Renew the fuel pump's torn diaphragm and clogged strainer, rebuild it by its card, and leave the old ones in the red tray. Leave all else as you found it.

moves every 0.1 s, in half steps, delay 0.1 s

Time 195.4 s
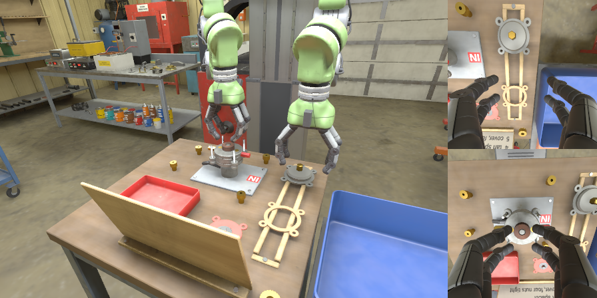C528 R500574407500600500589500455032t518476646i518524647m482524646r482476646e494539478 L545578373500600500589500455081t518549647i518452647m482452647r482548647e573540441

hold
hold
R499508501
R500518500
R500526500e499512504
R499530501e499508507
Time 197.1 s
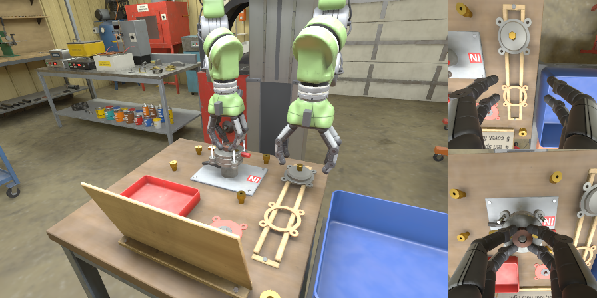C528 R500581407500600500589500455015t518484647i518515647m482516647r482485647e494542480 L545578373500600500589500455081t518549647i518452647m482452647r482548647e573540441

Rt500508497r500510496
hold
R500486503r500507498
R500472503
R499460501
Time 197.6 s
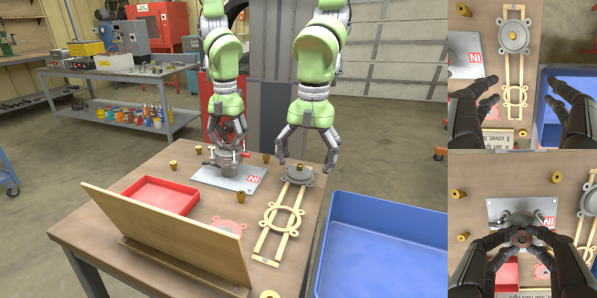C528 R500580407500600500589500455011t519485645i518513645m482514645r482487645e494540480 L545578373500600500589500455081t518549647i518452647m482452647r482548647e573540441

R494456497500496500500
R474464490500480500500
R450476481500462500500
R425494469500444500500
R408512458500430500500
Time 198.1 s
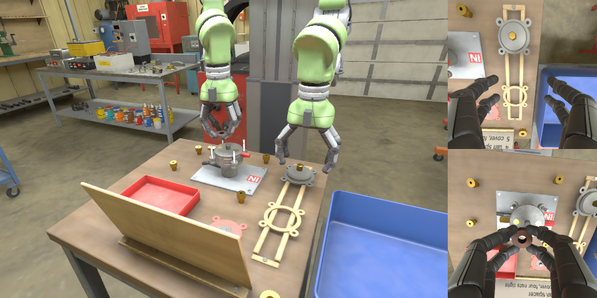C528 R494571404500600500595500469011t519485645i518513645m482514645r482487645e493535477 L545578373500600500589500455081t518549647i518452647m482452647r482548647e573540441

R397522455500422500500
R391524453499418501500
R389524451497416500500
R389524451497416500500
R391526453497418503500
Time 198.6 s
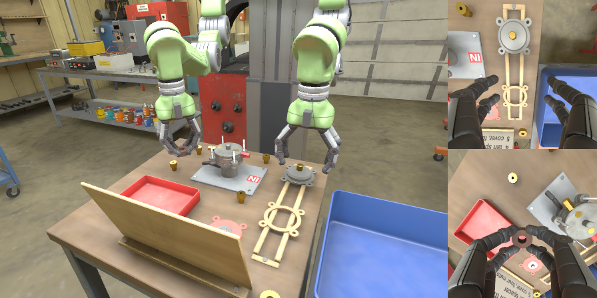C528 R467577391501600501591499541011t519485645i518513645m482514645r482487645e483530464 L545578373500600500589500455081t518549647i518452647m482452647r482548647e573540441

R398530454497422503500
R417542463496436502500t499507497i501493498m501492497r501506498
R440554474496452502500
R467550486497472503500
R488536495
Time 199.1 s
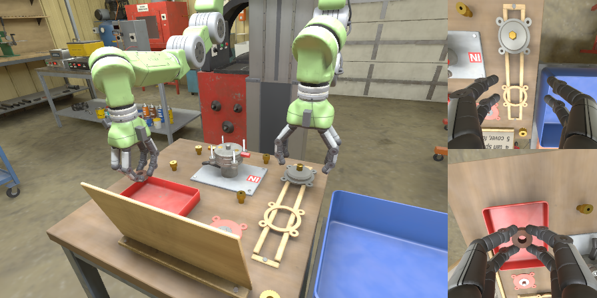C528 R441589379501600501546499589011t519486645i518513645m482514645r482487645e470523450 L545578373500600500589500455081t518549647i518452647m482452647r482548647e573540441

R499518501 L501498501
R503504503497500500500
hold
hold
R501512501
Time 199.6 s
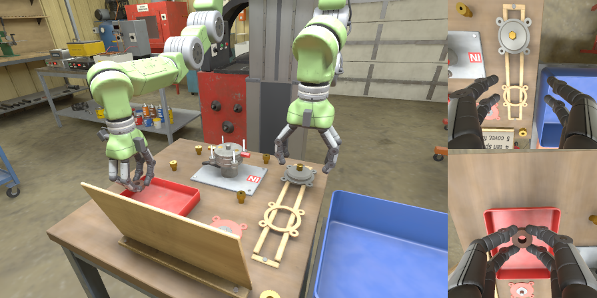C528 R441593378500600500544500590011t519486645i518513645m482514645r482487645e470524450 L545578373500600500589500455081t518549647i518452647m482452647r482548647e573540441

R501524501
R501538501
R503546503
R500538503
R500524503
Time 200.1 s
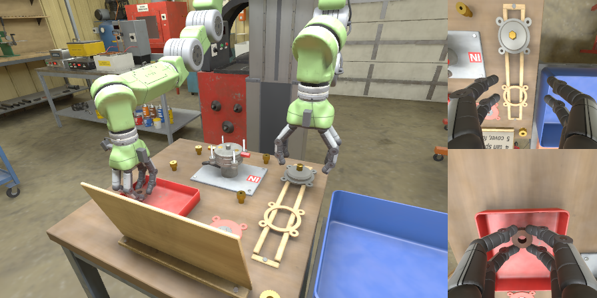C528 R441601378500600500545500590011t519486645i518513645m482514645r482487645e470526449 L545578373500600500589500455081t518549647i518452647m482452647r482548647e573540441

hold
R502502504
hold
Ri501493498m501491497r501506498
Rt499505498i501495498m501494498r501504499 L499498504t500502500i500498500m500498500r500502500
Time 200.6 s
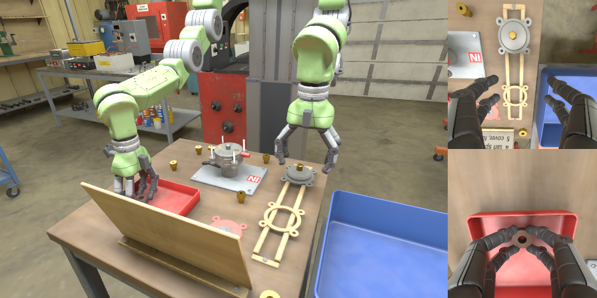C528 R441604378500600500545500589011t519486645i518513645m482514645r482487645e470526449 L545578373500600500589500455081t518549647i518452647m482452647r482548647e573540441

Rt500502499i500498499m500498499r500502499 L490496510
Rt500499500i500501500m500501500r500499500 L475494521i500498500
Rt500499500i500501500m500501500r500499500 L453490538
Rt500498500i500502500m500502500r500498500 L433486555
Rt500497500i500502500m500502500r500498500 L416482567
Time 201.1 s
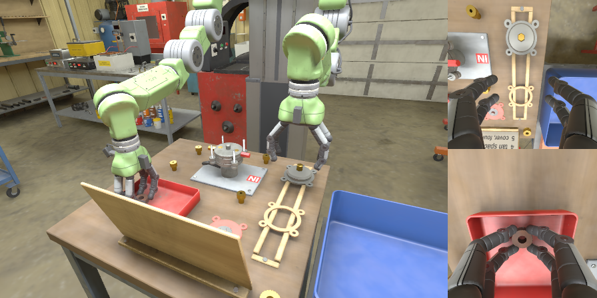C528 R441604378500600500545500589014t519484645i518515645m482516646r482485645e470526449 L537576379500600500589500455085t518551647i518450647m482450647r482550647e572540444

Rt500495500i500504500m500504500r500496500 L409478571
Rt500497500i500504500r500496500 L406480574
R500496500i500504500m500503500 L406482574
R501484501t500499501i500504501m500503501r500497501 L411486572
R501470501t500498501m500503501r500497501 L420496565
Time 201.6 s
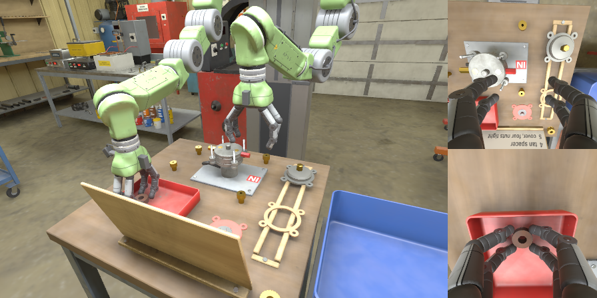C528 R441604378500600500545500589024t519480645i518520646m482520646r482481645e470526449 L511571398500600499589499455085t518551647i518450647m482450647r482550647e564537446

R502452504i500503501r500497501 L441516549
R503440508500506500500t500498500m500502500 L466538528
R507442525501524499500 L485556513
R507450545503544500500r500499500 L496560504
R511462568501568501500 L501546501
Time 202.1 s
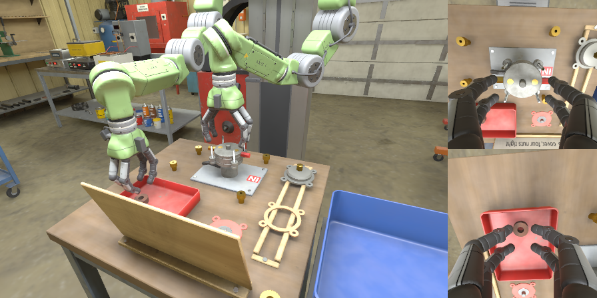C528 R441592381500600499551501586029t519477646i518523647m482522646r482478646e471526453 L500579407500600500589499455085t518551647i518450647m482450647r482550647e561542446

R513470583500584500500 L504526501
R515472593501594499500 L504512501
R515474596501598499500 L501502501
R513476594501596499500
R514476590503592497500
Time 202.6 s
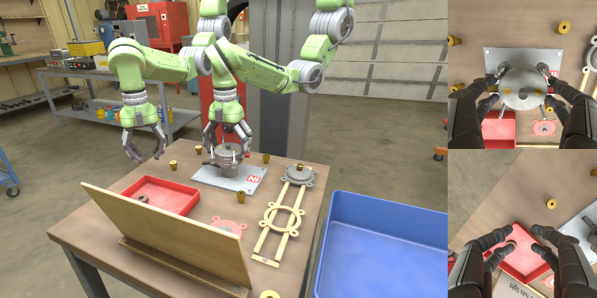C528 R444583402499600499597501526030t519477646i518523647m482523646r482478646e477534472 L500586407500600500589500455085t518551647i518450647m482450647r482550647e562546447

R513480577503580497500
R509486561503564500500
R507490542503546500500
R505494527501528499500
R503498514501512499500
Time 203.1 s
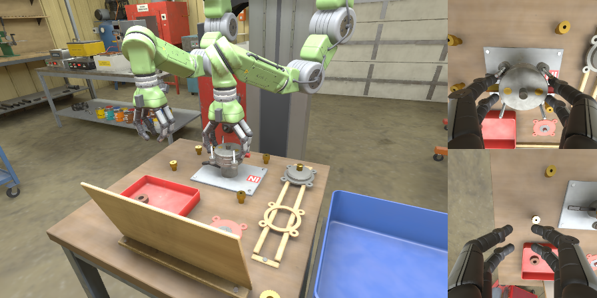C528 R446578421499600499592500460030t519477646i518523647m482523646r482477646e483538486 L500586407500600500589500455085t518551647i518450647m482450647r482550647e562546447

hold
hold
hold
hold
hold
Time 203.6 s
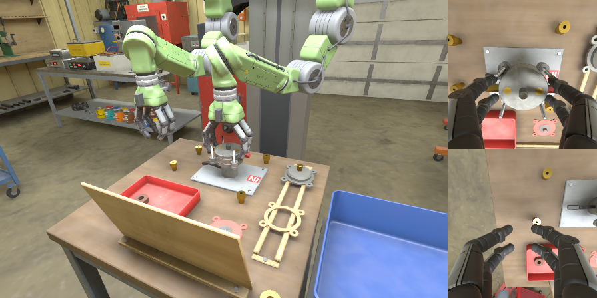C528 R446578423500600500590500455030t519477646i518523647m482523646r482477646e483538487 L500586407500600500589500455085t518551647i518450647m482450647r482550647e562546447

R503498500
L503500500
hold
L503498500
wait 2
R503498503 Lt500493500i500505500m500505500r500494500
L503500503t500487500i500511500m500511500r500489500
Lt500498500i500501500m500501500r500499500
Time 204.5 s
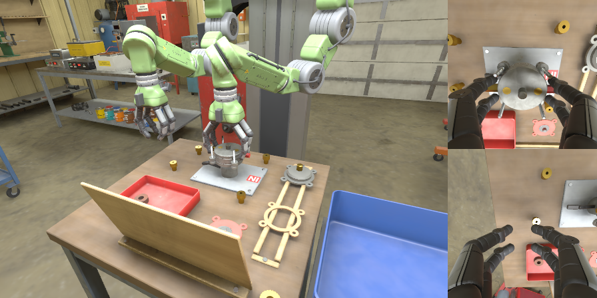C528 R446578422500600500590500455030t519477646i518523647m482523646r482477646e483538487 L500586406500600500589500455083t518549647i518451647m482451647r482549647e562546447

Lt500496500i500508500m500508500r500492500
Lt500487499i500521498m500520498r500480498
L501496501t500477496i500534493m500534493r500467493
L501486501t500477496i500533493m500533493r500467493
L501474501
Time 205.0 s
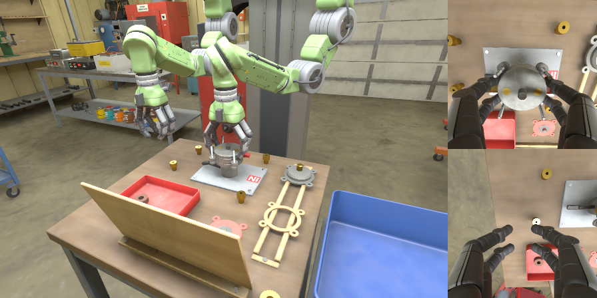C528 R446578422500600500590500455030t519477646i518523647m482523646r482477646e483538487 L500586406500600500589500455070t518543647i518457647m482458647r482542647e562546447

L501464501
L501456501
L501452501
L503454500
L514456491
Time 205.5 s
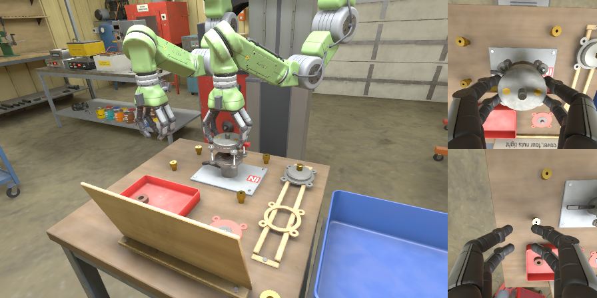C528 R446578422500600500590500455030t519477646i518523647m482523646r482477646e483538487 L500575407500600500589500455069t519542647i518457647m482458647r482542647e561540446

L529460481
L551476463
L573496445
L587508436
L591516432
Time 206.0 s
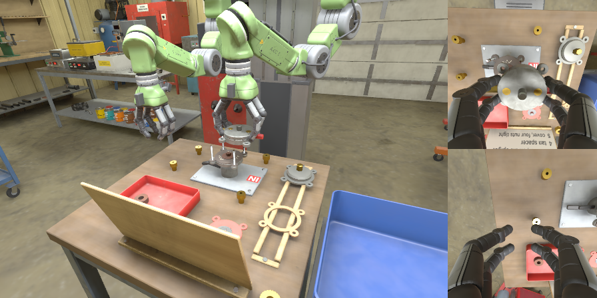C528 R446578423500600500590500455030t519477646i518523647m482523646r482477646e483538487 L510569399499600500589501455069t519542647i518457647m482458647r482542647e565535446

L591522432
L587528436
L574540444
L562554454
L540568472
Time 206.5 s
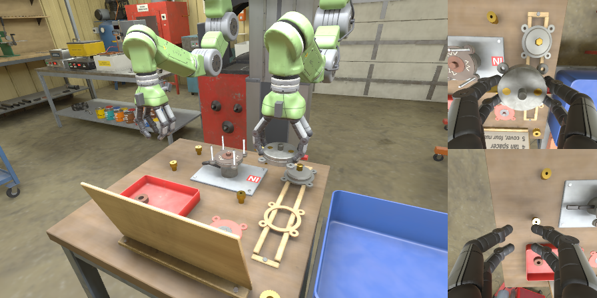C528 R447578422500600500590500455030t519477646i518523647m482523646r482477646e483538487 L534577381499600501589501455069t519542647i518457647m482458647r482542647e572539444

L521578487
L507574496
L500564503
L497544503
L499524501
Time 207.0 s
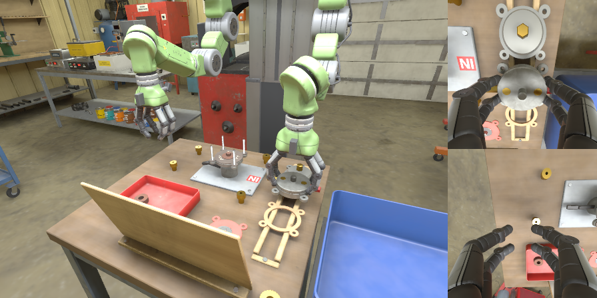C528 R446578422500600500590500455030t519477646i518523647m482523646r482477646e483538487 L540598377500600501589500455069t519542647i518457647m482458647r482542647e574547445

L500510503
hold
hold
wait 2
L499496501
hold
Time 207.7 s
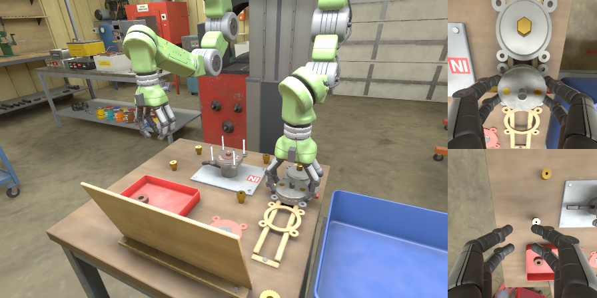C528 R447578422500600500590500455030t519477646i518523647m482523646r482477646e483538487 L540600377500600500589500455069t519542647i518457647m482458647r482542647e574548446

hold
hold
R506490500500504500500t500504500i500495500m500496500r500504500 L501498501t500489499i500517498m500516498r500483498
R515482495500510500500 Lt500499500i500500501m500500501r500500501
R535484489500520500500t500504500m500496500r500504500 Lt500501500i500499500m500499500r500501500
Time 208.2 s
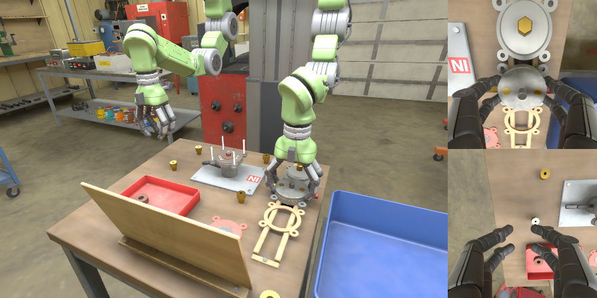C528 R447576422500600500589500453026t519479646i518521647m482521646r482479646e483537487 L540600377500600500589500455070t519543647i518457647m482457647r482542647e574548445

R555490483500532500500t500501500i500497499 L500498503t500502500i500499500m500499500r500501500
R573494475500546500500t500505499i500492498m500492498r500508498 Lt500502500i500499500m500499500r500502500
R588496470500556500500t499500500i500499500m500499500r500501500 L501498501t500502500i500498500m500498500r500502500
R598496468501560499500t500503499i500495498m500495498r500505498 L501486501t500504500i500496500m500496500r500504500
R598496468500560497500t500499501i500503501m500502501r500497501 L501472501t500503500
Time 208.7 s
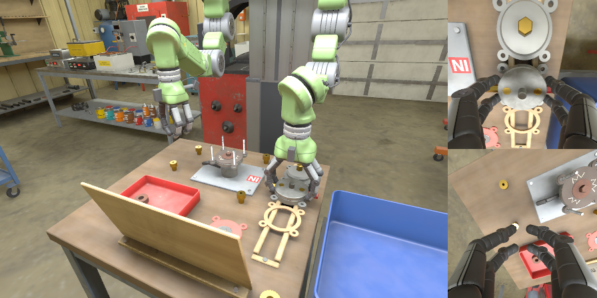C528 R466574416499600500564501423015t518483646i518515646m482515646r482485646e486538485 L540600377500600500589500455076t519546647i518454647m482454647r482545647e574548445

R598498468499560499500i500503501m500502501 L504452498i500498500
R595498471499558499500 L510436495
R585498476499550499500 L518424489
R569498482499540499500 L524426486
R546498488499528499500 L519444488
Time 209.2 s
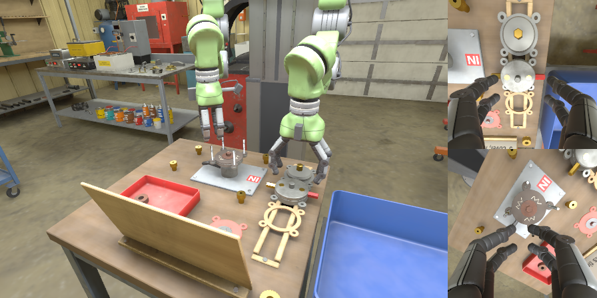C528 R492574407499600500514500401019t519482647i518517646m482517646r482483646e492539479 L543582374499600499589500455081t519548647i518451647m482452647r482548647e573542442

R528498493500518497500 L512466492
R511498497 L505482494
L500494500
hold
hold
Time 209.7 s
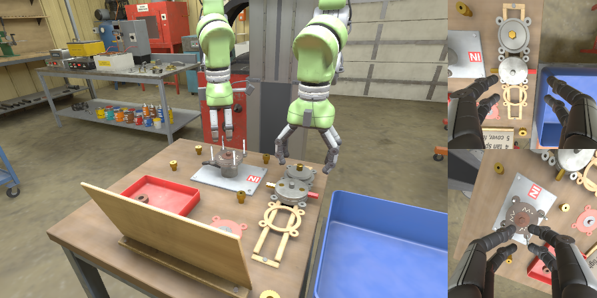C528 R496574406500600500506500400019t519482647i518517646m482517646r482483646e493539478 L545578373500600500589500455081t519548647i518451647m482452647r482548647e573539441

hold
hold
Re499464516
Re499464516
Re499464516
Re499464516
Re499464516
Re499464516
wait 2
R499508504 Lt500494500i500504500m500505500r500495500
R499518504 Lt500488500i500510500m500510500r500490500
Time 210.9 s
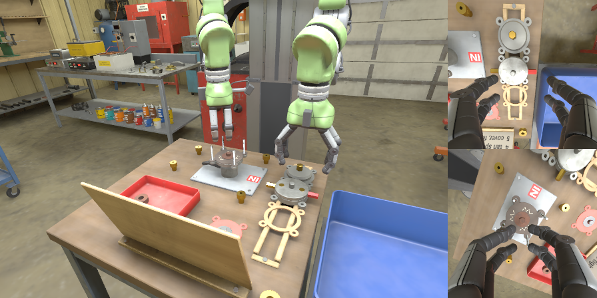C528 R496575407500600500506500400019t519482647i518517646m482517646r482483646e493540478 L545578373500600500589500455080t519547647i518452647m482452647r482548647e573539441

R499532501e499512507 Li500511500m500511500r500489500
R500542500e499512510 Lt500490500i500511500m500511500r500489500
R500542503e500512511 Lt500489500i500512500m500512500r500488500
R500538503 Lt500488500i500512500m500512500r500488500
R500528503 Lt500487499i500513499m500513499r500487499
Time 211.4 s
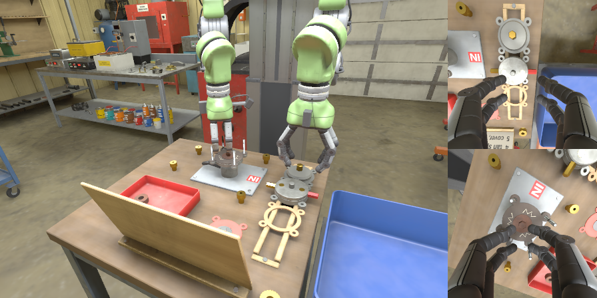C528 R496585406500600501506501400019t519482647i518517646m482517646r482483646e493543480 L545578373500600500589500455044t519529647i518469647m482469647r482531647e573539441

R500516503 Lt500489499i500513499m500513499r500487499
R500506503 Lt500494499i500509498m500509498r500491498
Lt500499500i500501500m500501500r500499500
Lt499500500i500501500m500501500r500499500
Lt500492497i500512496m500512496r500488496
Lt500498500i500502500m500502500r500498500
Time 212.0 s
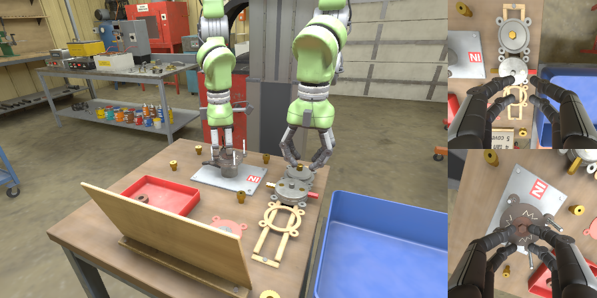C528 R496587407500600500506500400019t519482647i518517646m482517646r482483646e493544481 L545578373500600500589500455024t519519646i518479646m482480646r482520646e573539441

Rt500505500i500496500m500496500r500504500 Lt500497500i500505499m500505499r500495499
Ri500495500 Lt500491497i500514495m500513495r500487495
R499500501499502501500t500505500m500495500r500504500 Lt500502501i500498501m500497501r500503501
Rt500503500i500496500m500496500r500504500 Lr500506503
R501498501500500500500t500506497i500493497m500493497r500506497 Li500490504m500490504r500510504
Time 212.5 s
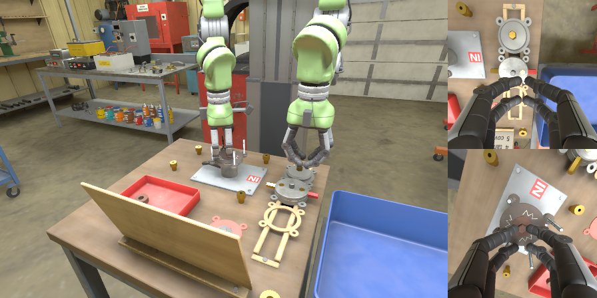C528 R495588406500600500505500400011t519487647i518514647m482513646r482486646e493545481 L545578373500600500589500455007t519513645i518490644m482490644r482510644e573539441

Rt500512494i500484492m500486493r500515493
R500496503t500517491i500476487m500479489r500521489
R500490503t500516492m500484491
R500484503i500476488m500485492
R500480503t500516493r500515493
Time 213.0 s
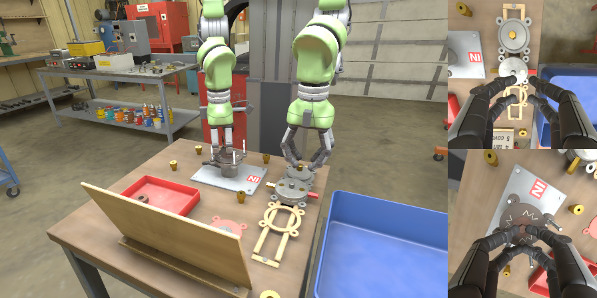C528 R496586407500600500505500400008t519489646i518513646m482505643r482494643e493544481 L545578373500600500589500455019t519518646i518483647m482482646r482518647e573539441

R501478501
R500480500
R499480501
R500478503
R500480503
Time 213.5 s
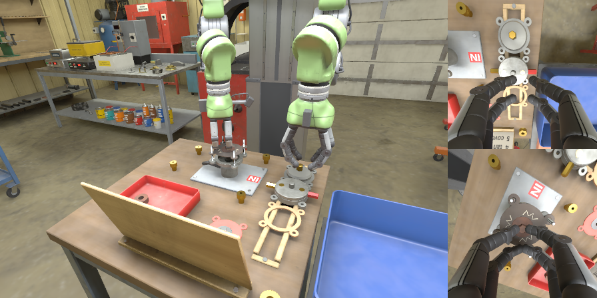C528 R496581406500600500505500400008t519488646i518512646m482505643r482495643e493542480 L545578373500600500589500455019t519518646i518483647m482482647r482518647e573539441

R500480503
R499478501e500478497 Le499502499
R500478503
R501480501
R500480500500498500500
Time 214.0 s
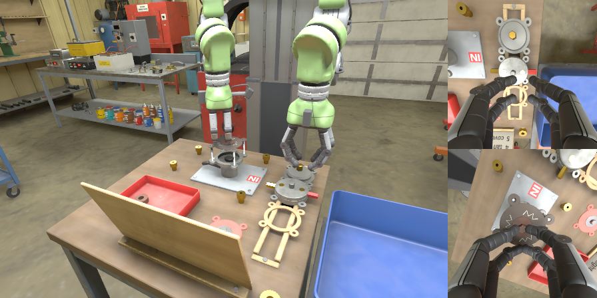C528 R496576407500600500505500400008t519488646i518512646m482505643r482495643e493538480 L545577373500600500589500455019t519518646i518483647m482482647r482518647e573540441

R496474499500492500500
R491470492500480500500
R482472481500460500500
R472484466500436500500
R466496457500418500500
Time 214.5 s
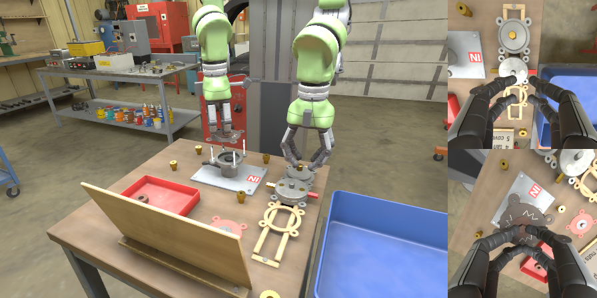C528 R494569404500600500522500402008t519488646i518512646m482505643r482495643e493532477 L545578373500600500589500455019t519518646i518483647m482482647r482518647e573540441

R464504453500408500500
R464506453500404500500
R466508454497404500500
R469508457497404500500
R469506460499404501500
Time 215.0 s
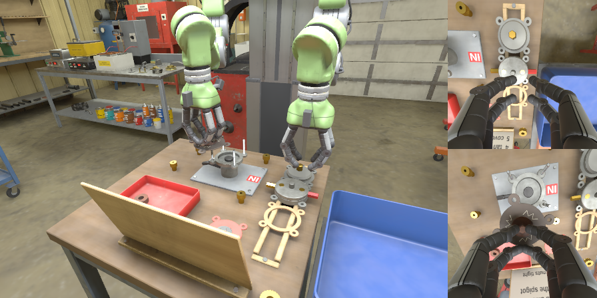C528 R484571391500600501588500452008t519488646i518512646m482505643r482495643e490526465 L545578373500600500589500455019t519518646i518483647m482482647r482518647e573540441

R469506463499402501500
R470508464499402499500
R471508467499404499500
R469506471497404500500
R468506473497402500500
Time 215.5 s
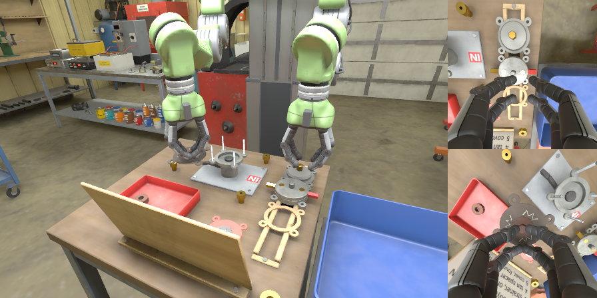C528 R476573380500600501591499540008t519488646i518512646m482505643r482495643e486520455 L545578373500600500589500455019t519518646i518483647m482482647r482518647e573540441

R465508476499404501500
R464512477499404501500
R462526479499408501500
R465540481497420500500
R474558490499442499500
